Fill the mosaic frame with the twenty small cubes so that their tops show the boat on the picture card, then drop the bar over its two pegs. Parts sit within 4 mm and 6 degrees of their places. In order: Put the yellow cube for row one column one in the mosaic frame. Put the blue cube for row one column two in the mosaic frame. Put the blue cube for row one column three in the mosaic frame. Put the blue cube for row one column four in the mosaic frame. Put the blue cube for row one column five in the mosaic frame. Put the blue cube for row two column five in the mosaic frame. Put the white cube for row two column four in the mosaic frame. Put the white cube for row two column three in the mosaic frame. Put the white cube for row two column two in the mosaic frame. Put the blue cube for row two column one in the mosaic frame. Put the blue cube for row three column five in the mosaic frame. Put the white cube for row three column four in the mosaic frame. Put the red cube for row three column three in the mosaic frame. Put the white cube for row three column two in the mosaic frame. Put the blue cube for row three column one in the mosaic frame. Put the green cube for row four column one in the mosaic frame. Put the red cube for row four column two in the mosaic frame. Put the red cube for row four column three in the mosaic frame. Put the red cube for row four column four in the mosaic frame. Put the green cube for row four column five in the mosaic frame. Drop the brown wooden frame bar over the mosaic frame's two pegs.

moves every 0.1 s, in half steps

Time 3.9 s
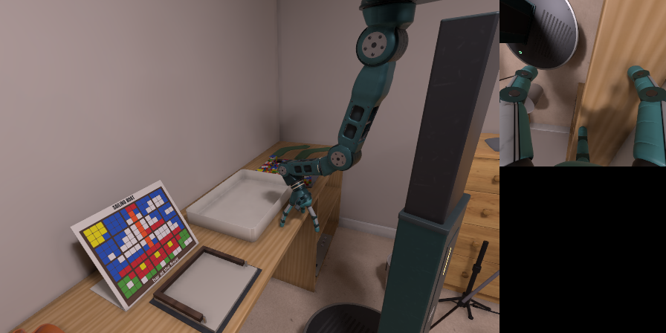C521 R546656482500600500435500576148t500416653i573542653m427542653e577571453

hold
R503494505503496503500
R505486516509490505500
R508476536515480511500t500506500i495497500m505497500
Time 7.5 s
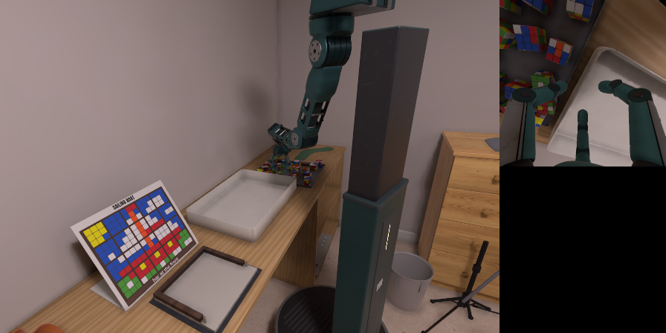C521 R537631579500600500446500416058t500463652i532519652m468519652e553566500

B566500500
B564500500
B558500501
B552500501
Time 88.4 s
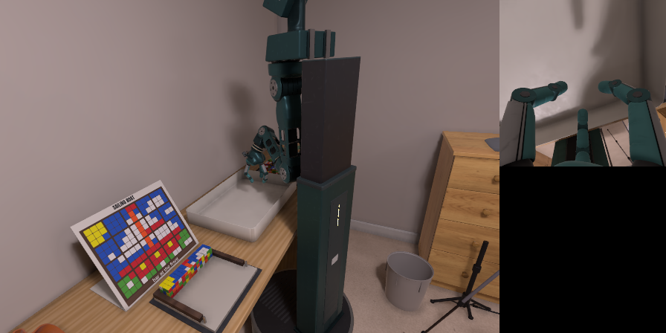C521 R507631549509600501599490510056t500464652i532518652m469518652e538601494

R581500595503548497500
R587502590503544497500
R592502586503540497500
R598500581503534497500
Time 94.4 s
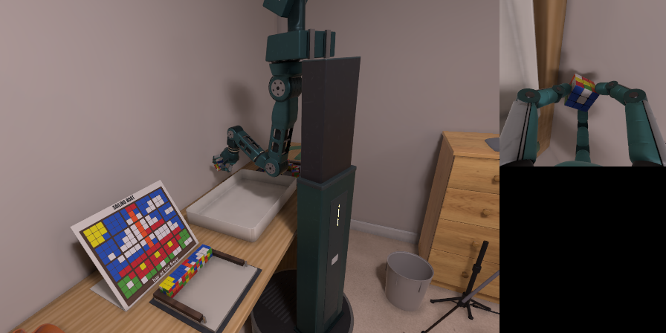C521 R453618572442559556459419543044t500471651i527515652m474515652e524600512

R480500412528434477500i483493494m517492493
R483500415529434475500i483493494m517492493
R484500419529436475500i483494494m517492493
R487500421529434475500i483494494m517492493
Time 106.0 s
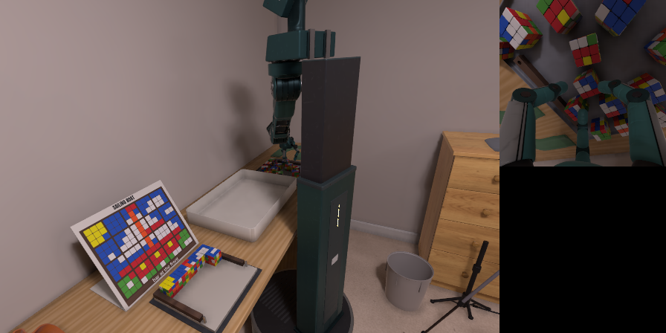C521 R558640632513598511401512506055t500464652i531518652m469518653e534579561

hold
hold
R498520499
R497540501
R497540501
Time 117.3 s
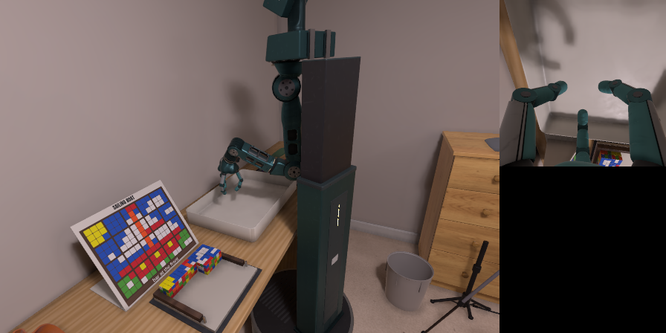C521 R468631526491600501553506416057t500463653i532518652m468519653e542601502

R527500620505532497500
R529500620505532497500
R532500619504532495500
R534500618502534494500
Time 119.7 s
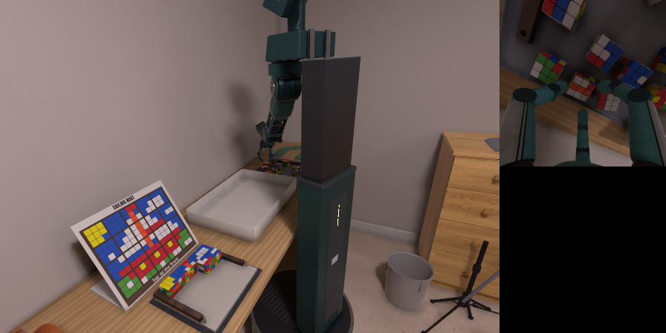C521 R524642643500600500454500411057t500463653i532518652m468519653e526577562

hold
hold
R499512502
R499524502
R499528502
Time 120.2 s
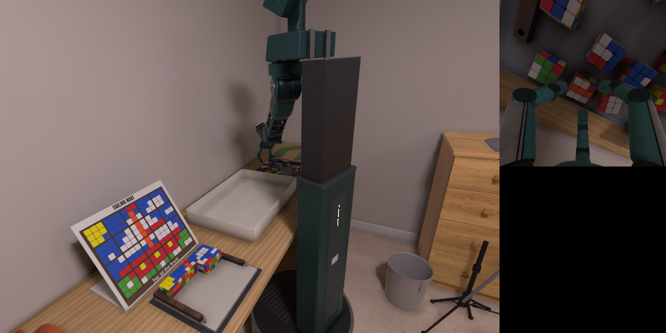C521 R524644643500600500454500411057t500463653i532518652m468519653e526576563

R498526499t500503500i498499500m503498500
R498518499t500505500i496498500m505497500
R500510500t500505500
R500504500t500505500i496498500m505497500
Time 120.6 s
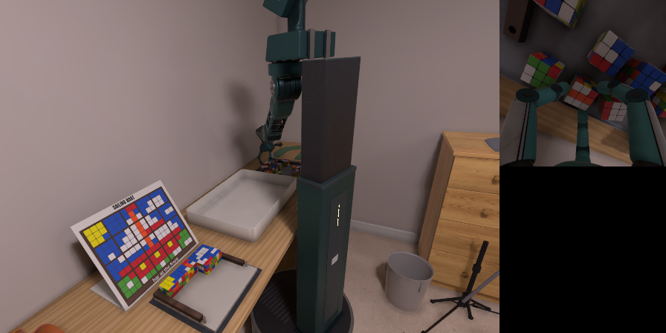C521 R523648643500600500454500411049t500468653i529517652m472516653e525575564

Ri496498500
Rt500503499i497498499m504498499
Rt500508497i491495497m510494496
Rt500512495i485491494m516491493
Rt500513495i484491493m517490492
R500488500
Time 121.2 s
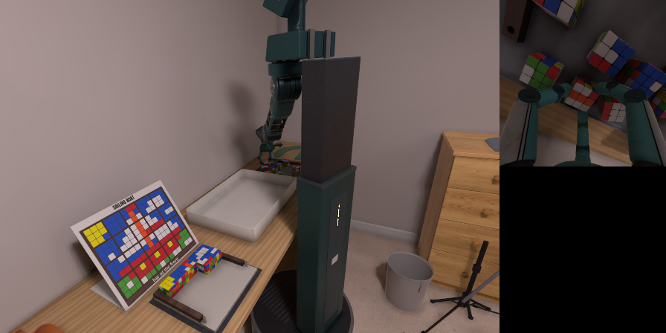C521 R523648643500600500454500411044t500471652i527516652m474515652e525575564

R500464500i484491494m516491493
R499446497
R494436494500498500500
R479432479500496500500
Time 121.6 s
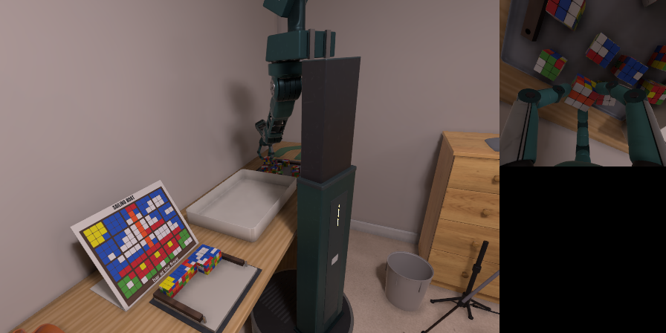C521 R522636642500600501455501411044t500471652i527516652m474515652e526578561

R458434455498492499500
R438448432499488497500
R424462415499486497500
R422478402498484499500
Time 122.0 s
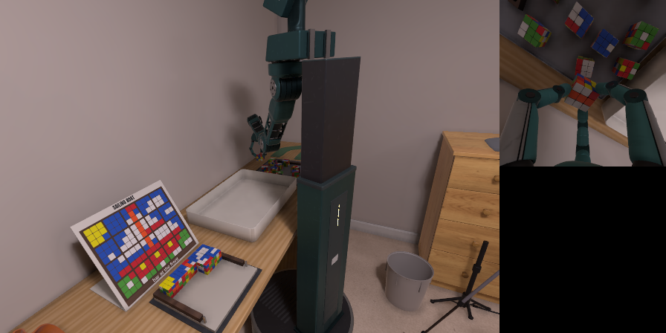C521 R508626627501600501463501407044t500471652i527516652m474515652e521585551

R426492397498484499500
R431500394498484499500
R435502394498484499500
R440502391498482499500
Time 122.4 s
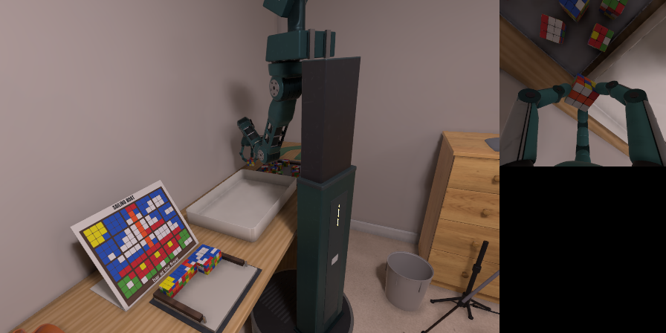C521 R494625604501600501475501403044t500471652i527516652m474515652e518593535

R443502388498480499500
R446500384498480499500
R451500382497480501500
R456502381497478501500
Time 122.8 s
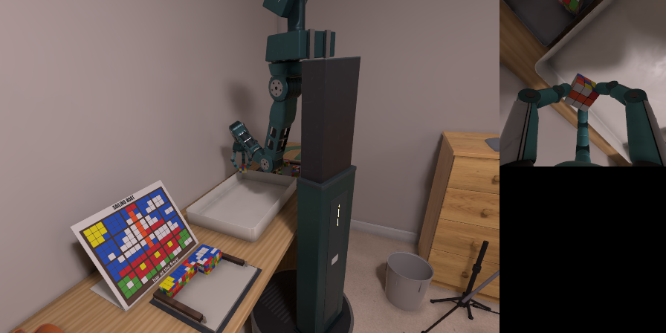C521 R483625578501600501490501400044t500471652i527516652m474515652e520598520

R458502382497478501500
R462502381497478501500
R465502380499476502500
R465502380499474502500
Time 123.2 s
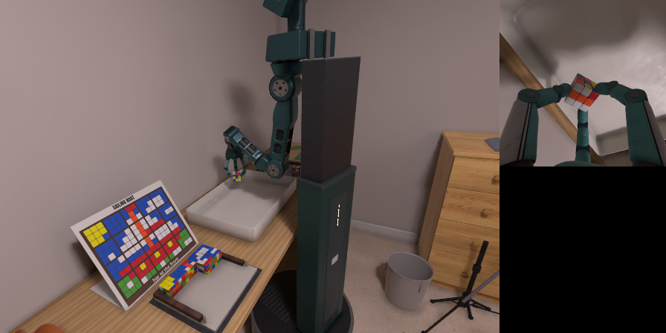C521 R475625555500600501506501400044t500471652i527516652m474515652e526601509

R467502378497472501500
R469502379497472501500
R469502379497472501500
R467502378497472501500
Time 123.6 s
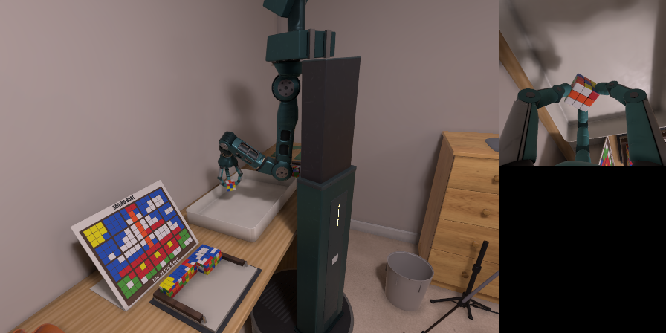C521 R468625526500600501529501404044t500471652i527516652m474515652e530601504

R465502378498472499500
R463500377498472499500
R465500378496472499500
R465502378498472499500t500511496m517492493
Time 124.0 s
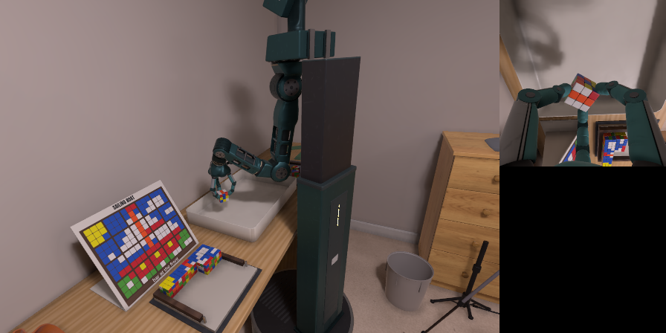C521 R461625499500600500548500412044t500471652i527516652m474515652e525601501

R465502378498474499500m517492493
R468500377498476499500i484491493m517492493
R468500375500476500500m517492493
R471500373500476500500m517492493
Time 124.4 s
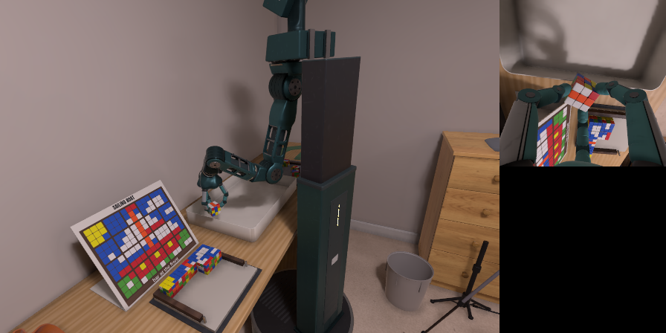C521 R454626473501600502564501423044t500471652i527516652m474515652e516598492

R475500375498478499500m517492493
R479500374498478499500m517492493
R485500374499478502500m517492493
R491500376497480501500m517492493
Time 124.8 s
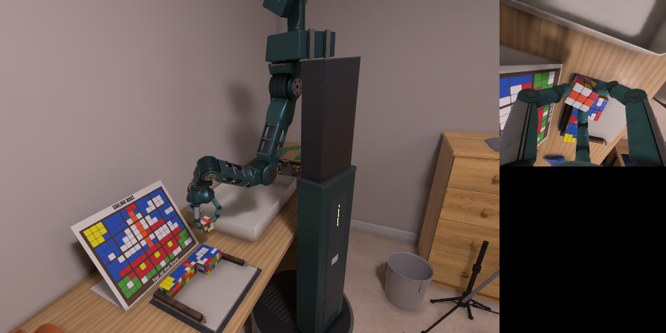C521 R450626446501600502575501434044t500471652i527516652m474515652e508593478

R496502373497480501500m517492493
R502506375497480501500m517492493
R507510377497482501500m517492493
R513516387497484501500m517492493
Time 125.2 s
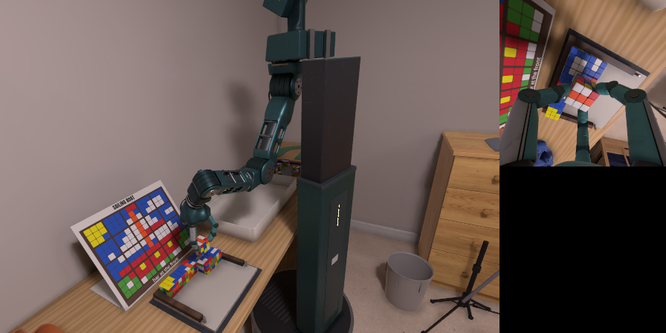C521 R451627418500600501584501445044t500471652i527516652m474515652e504584462

R513520406497486501500m517492493
R513522433497490501500m517492493
R508524463498494499500i484492493m517492493
R502520486i484492493m517492493
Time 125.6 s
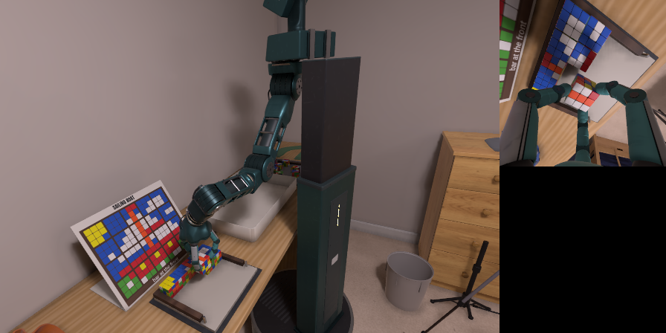C521 R453633406500600501587500451044t500471652i527516652m474515652e503577453

Ri484492493m517492493
R500500500i484492494m517492494
Ri484492494m517492494
Ri483492494m517492494
Ri484492494m517492493
Ri483492494m517492493
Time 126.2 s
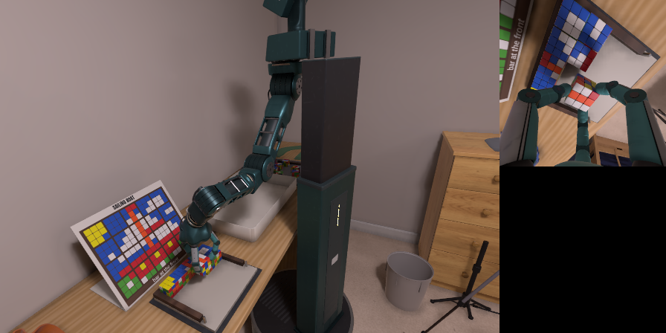C521 R453633406500600500587500451044t500471652i527516652m474515652e503577453

Ri483492493m517492493
Ri483492493m517492493
R499510502i483492493m517493493
R499528502i483492494m517493493
R501538504i483492494m517493493
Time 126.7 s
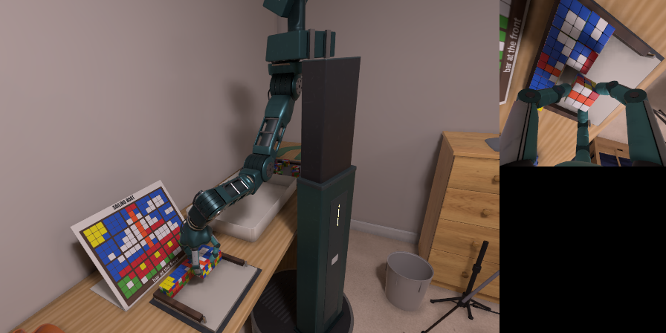C521 R453637406500600500587500451044t500471652i527516652m474515652e503577453

R501540504i483492493m517493493
R503538505i483492493m517493493
R503530503i483492493m517493493
R501520503t500506498i491496497m509496497
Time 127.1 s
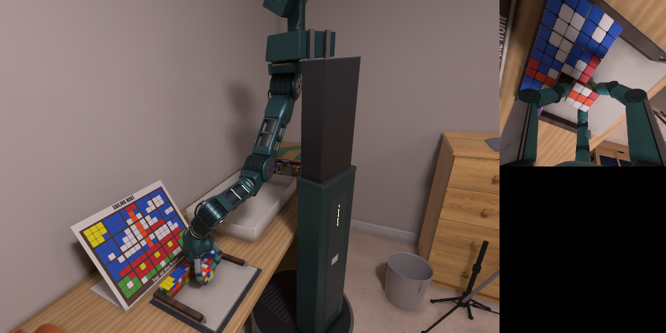C521 R453645407500600500587500451044t500471652i527516652m474515652e504578453

R500512500t500501500i500500501m501500500
R500506500t500499500i501500500m499500500
Rt500498500i501501500m499501500
R500490500t500498500i501501500m499501500
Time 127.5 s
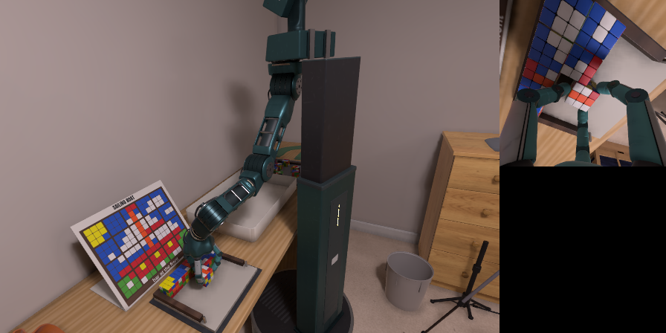C521 R453645407500600500587500451048t500469652i529517652m472516652e503578453

R500472500t500497500i502501500m498501500
R513468492m498501500
R536480478t500498500m498501500
R554492467t500498500m498501500
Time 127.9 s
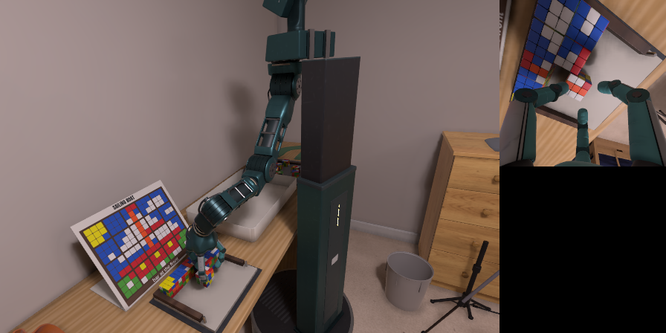C521 R458640404500600500587500451053t500466652i531518652m470517652e505578453

R559496460
R551502466
R535510475t500499500
R521520488500500500500
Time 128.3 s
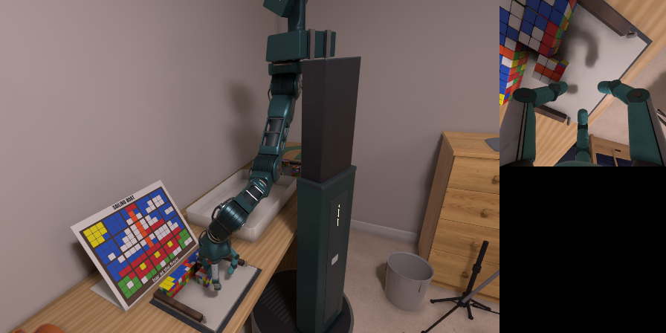C521 R467641397500600500587500451055t500464652i531518652m469518653e510577448

R508528496
R492524506
R476512517
R467504523
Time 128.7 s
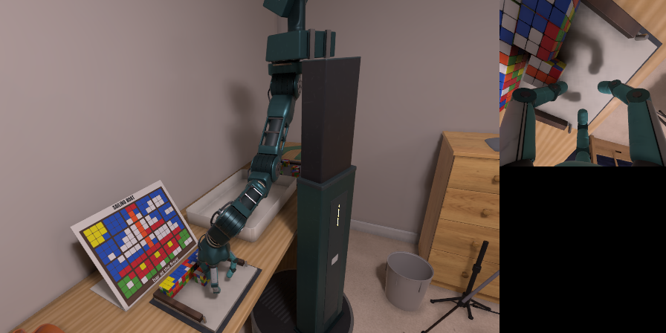C521 R465646399500600500587500451055t500464652i531518652m469518653e509576448

R470500522
R479498514
hold
hold
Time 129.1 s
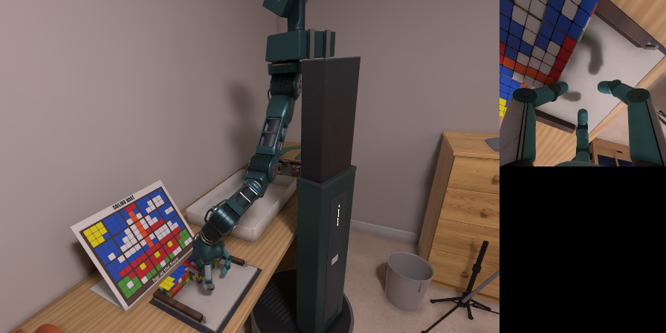C521 R461646401500600500587500451055t500465652i531518652m469518653e507577450

hold
R502478501t500498501
R502456507
R497448530500504500500t500499500
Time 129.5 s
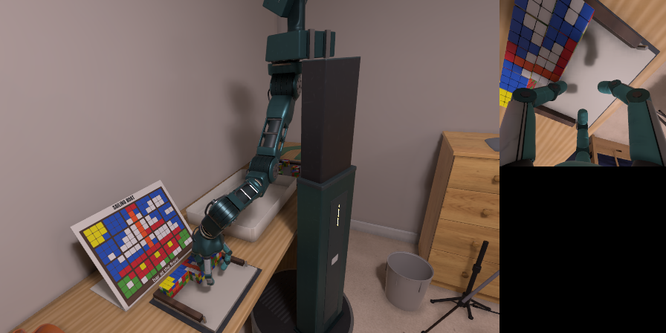C521 R462640403500600500587500451056t500463653i531518652m469518653e508578452

R489452562500510500500t500501500
R485464594501514498500
R486478617501518498500
R489490629501520498500
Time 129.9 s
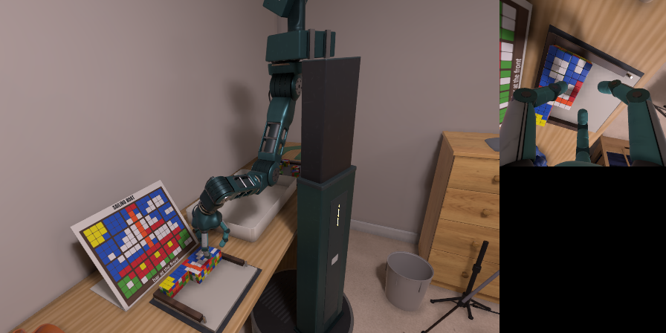C521 R459633424500600500581500441055t500464653i531518652m469518653e509588465

R495498628503520499500
R499500630502522501500
R501500628502522501500
R506500628501524498500
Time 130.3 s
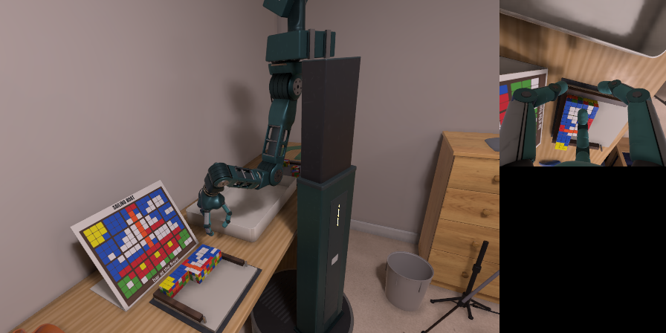C521 R459632449500600500572500430055t500464653i531518652m469518653e514596482

R510500627500524500500
R516502629500526500500
R521502626502528501500
R526500624502530501500
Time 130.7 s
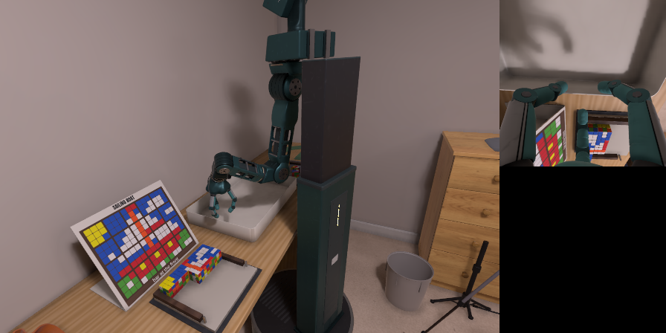C521 R463632480500600499554499416055t500464653i531518652m469518653e523600496

R530500623502532501500
R537500623501534503500
R541500622501534503500
R547500618502538501500
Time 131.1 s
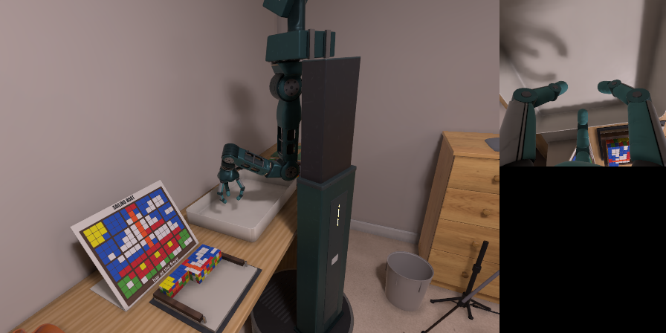C521 R471632507499600498531499405055t500464653i531518652m469518653e535601503

R551502617502542501500
R556502614502544501500
R559502611503546499500
R561500612505548497500
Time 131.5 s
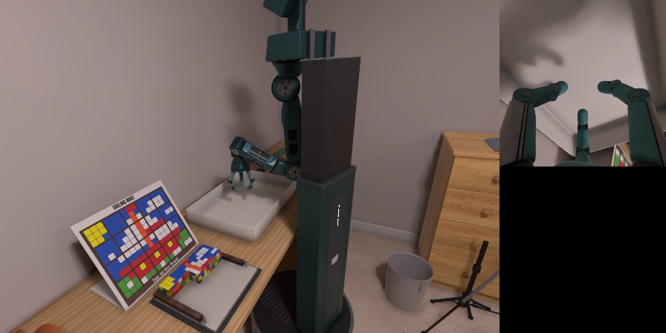C521 R484632531498600499497499400055t500464653i531518652m469518653e544601502

R565500613505550497500
R566502609503548497500
R569502608503548497500
R571500608503548497500
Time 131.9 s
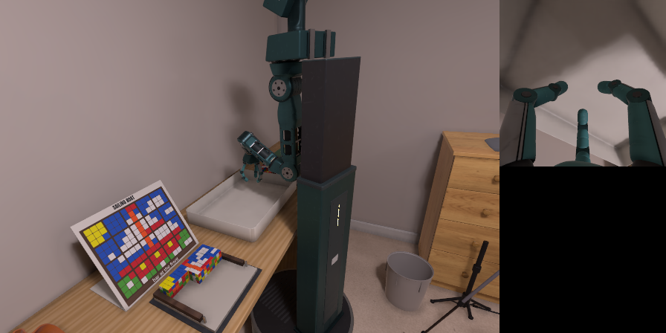C521 R500632555500600500462500408055t500464653i531518652m469518653e540601499

R574500605501546496500
R579500602501544496500
R581500601501542496500
R584500598499540496500
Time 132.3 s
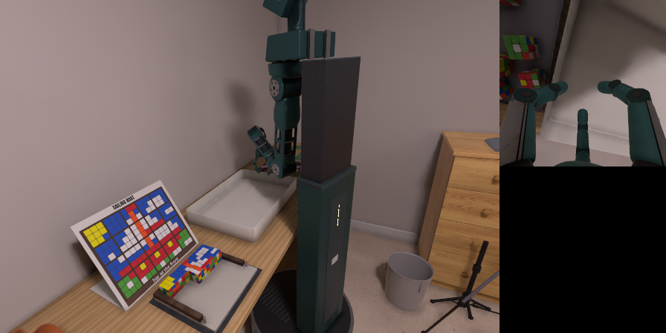C521 R517632576501600499434500425055t500464653i531518652m469518653e533601508

R589500595499540496500
R593500592501538496500
R596500589501536496500
R599498584501534498500
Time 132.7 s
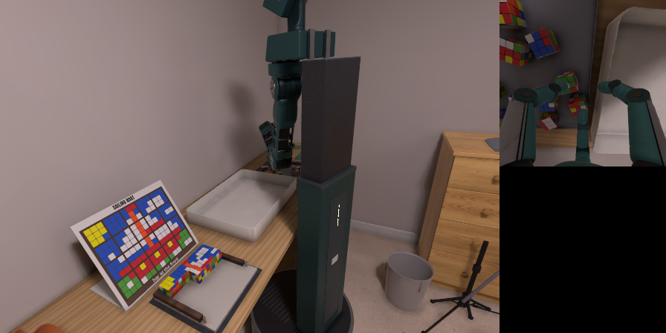C521 R538632595502600497416500446055t500464653i531518652m469518653e531599524

R604498581501532498500
R606500575503532499500
R609500572503532499500
R611502568503530499500
